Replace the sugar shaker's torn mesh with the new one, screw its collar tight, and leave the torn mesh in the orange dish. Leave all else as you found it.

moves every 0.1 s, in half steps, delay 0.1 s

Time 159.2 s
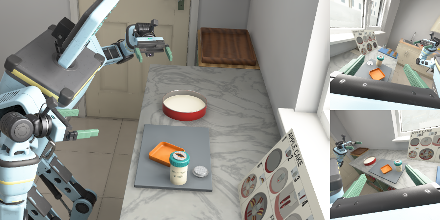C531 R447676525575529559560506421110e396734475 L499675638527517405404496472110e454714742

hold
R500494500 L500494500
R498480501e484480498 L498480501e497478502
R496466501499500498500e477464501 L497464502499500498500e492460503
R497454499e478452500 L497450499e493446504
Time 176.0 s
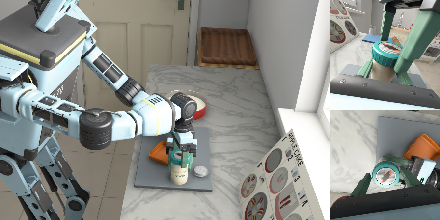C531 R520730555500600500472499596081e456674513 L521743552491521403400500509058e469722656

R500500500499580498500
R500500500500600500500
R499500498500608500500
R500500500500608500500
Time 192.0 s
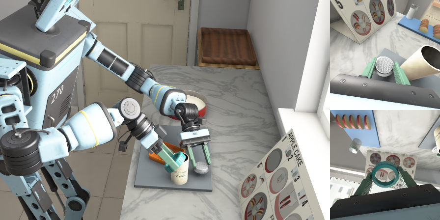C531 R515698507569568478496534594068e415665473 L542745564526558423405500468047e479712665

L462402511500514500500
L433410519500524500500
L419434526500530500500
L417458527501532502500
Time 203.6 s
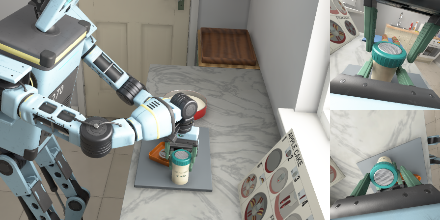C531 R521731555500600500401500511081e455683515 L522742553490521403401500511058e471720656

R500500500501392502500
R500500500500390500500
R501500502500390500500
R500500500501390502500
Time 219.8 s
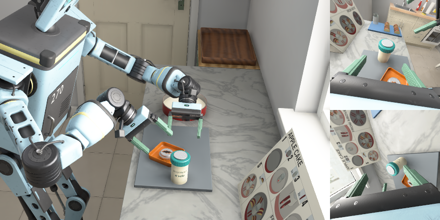C531 R503705543573568496432573509100e424681479 L526726582490547413401500511100e479710685

done
